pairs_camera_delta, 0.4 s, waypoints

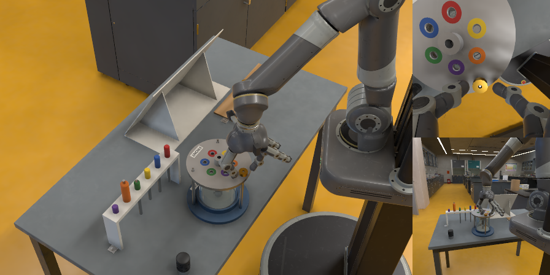R 110 89 1602, 0 69 72, 91 -30 29, 38, tips 0 -32 176, 30 124 158, 0 29 177, -30 126 156. Base. Camera 1431, 0 -69 -73

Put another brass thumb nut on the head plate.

position x=-4 y=-20 z=-6 rotation rx=+0.0 ry=-1.2 rz=-1.3 grip=+1 thumb thumb_x=+0 thumb_y=+0 thumb_z=+0 index index_x=+0 index_y=+2 index_z=-2 middle middle_x=+0 middle_y=+1 middle_z=+1 ring ring_x=+0 ring_y=+0 ring_z=+1 | base forward=+0 left=+0 turn_left=+0.0
